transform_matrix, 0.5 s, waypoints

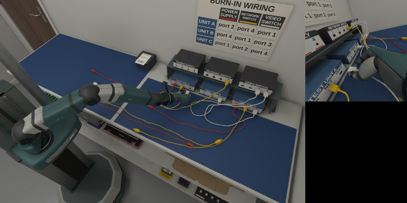R 556 682 911, -5 85 -52, 100 4 -2, 8, tips 16 30 125, 15 61 126, 7 45 63. Base. Camera 834 -39 1819, -38 49 -78, 86 50 -10
matrix: -0.005 0.999 -0.048 0.556 0.522 0.043 0.852 0.682 0.853 -0.020 -0.521 0.911; gripper: 0.008; thumb: 0.016 0.030 0.125; index: 0.015 0.061 0.126; middle: 0.007 0.045 0.063
base: 0.000 0.000 0.000

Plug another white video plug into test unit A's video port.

matrix: -0.019 0.997 -0.074 0.548 0.525 0.073 0.848 0.711 0.851 -0.022 -0.525 0.893; gripper: 0.000; thumb: 0.017 0.038 0.123; index: 0.016 0.052 0.123
